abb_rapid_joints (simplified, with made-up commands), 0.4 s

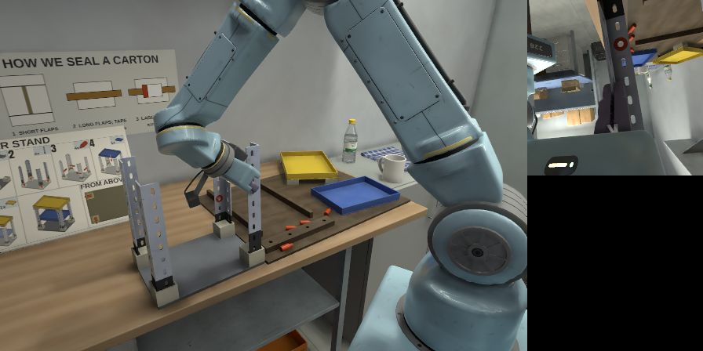R joints 0 31 17 112 -71 92 126, 462 -21 203, -27 -66 -70, 94 -35 -2, 2. Torso joints 579. Base. Camera 90 480 480, 52 -77 -38, -83 -56 -1
MoveAbsJ [-0.1,31.1,17.4,112.5,-70.8,92.3,125.7], v10, fine, tool0;
g_MoveTo 1.9;
Set_torso [578.8];
Set_base [0.0,0.0,0.0];

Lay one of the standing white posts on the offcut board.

MoveAbsJ [-1.0,30.4,17.1,112.7,-71.2,93.0,125.5], v10, fine, tool0;
g_MoveTo 0.0;
